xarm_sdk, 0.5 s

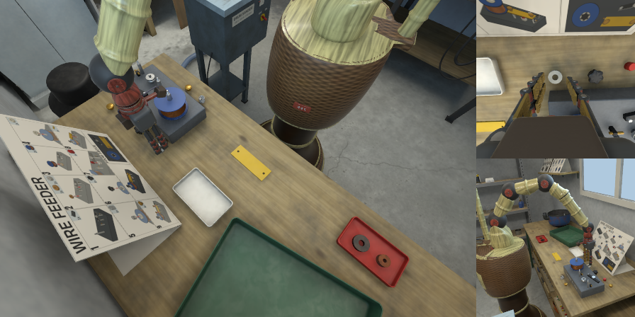R 528 -382 813, 0 0 -100, -33 -95 0, 49. Camera 748 3 1438, -40 -17 -90, -43 90 2
arm.set_servo_cartesian([528.4, -382.1, 813.0, -180.0, -0.2, -19.0])
arm.set_gripper_position(314)

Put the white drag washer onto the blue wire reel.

arm.set_servo_cartesian([528.8, -381.8, 790.1, -180.0, -0.2, -19.0])
